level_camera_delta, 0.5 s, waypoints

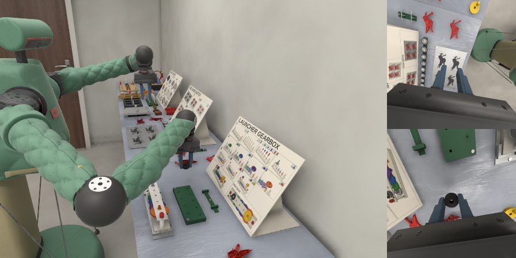R -18 546 947, 1 100 0, -95 1 -31, 31. L -235 322 1244, 0 100 0, -95 0 -30, 25. Base. Camera 613, 1 37 93, 100 -3 0

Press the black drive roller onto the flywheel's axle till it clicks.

R408467383499500501490 L500500500500500500500 B500500500
